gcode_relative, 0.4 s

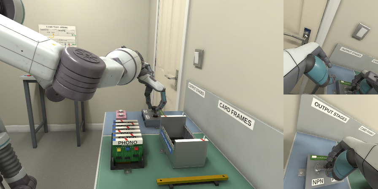R 729 110 82, -1 0 -100, 87 -49 -1, 22, tips 21 36 154, 34 78 155, 9 78 155. L 719 304 188, 21 -79 -57, -97 -26 1, 15, tips 21 -33 153, 23 -83 155, 8 -54 93. Base. Camera 531 -760 407, 14 95 -28, 99 -14 4

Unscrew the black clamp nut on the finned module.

T1 G91 G1 X-0.2 Y-0.1 Z-0.9 A0.2 B-0.1 C17.1 S4.4
T1 M100 (thumb) 0.8 10.8 -3.3
T1 M100 (index) -1.2 -2.9 -1.5
T1 M100 (middle) -0.8 -2.0 -2.5
T2 G91 G1 X0.0 Y0.0 Z0.0 A0.0 B0.0 C0.0 S15.5
